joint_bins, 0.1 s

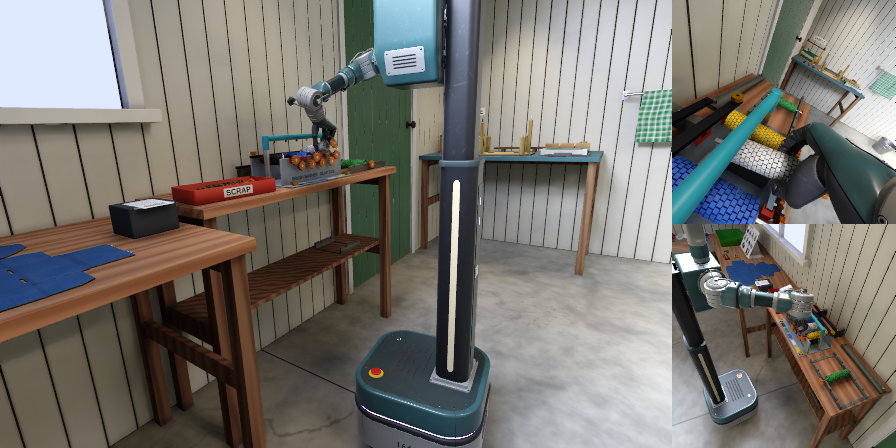R joints 88 39 -113 109 -119 108 -6, 491 -220 948, 22 -12 -97, -12 -99 10, 33, tips 15 24 124, 23 72 125, 6 71 125, -10 43 56, -22 41 51. Torso joints 767. Base. Camera -290 1073 1015, 47 -84 -25, -88 -48 -4

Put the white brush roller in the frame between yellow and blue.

128 128 128 127 128 128 127 48 128 128 128 128 128 128 128 128 128 128 128 128 128 128 128 128 128 128 128
